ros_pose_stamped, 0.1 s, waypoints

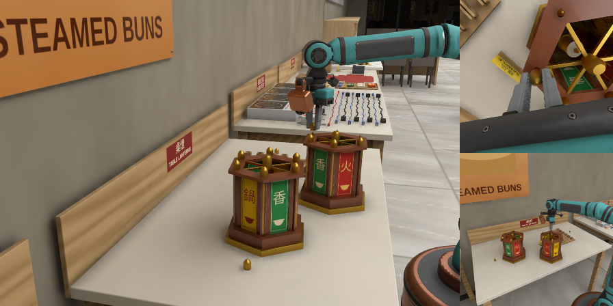R 636 174 235, 0 0 -100, -93 37 0, 18. Camera 417 1602 580, 32 -90 -29, -94 -33 0
pose: {position: {x: 0.6356, y: 0.1742, z: 0.2353}, orientation: {x: 0.560, y: -0.829, z: 0.000, w: 0.001}}
gripper: {position: 0.0178}

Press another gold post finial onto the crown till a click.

pose: {position: {x: 0.6356, y: 0.1742, z: 0.2233}, orientation: {x: 0.562, y: -0.827, z: 0.001, w: 0.002}}
gripper: {position: 0.0004}
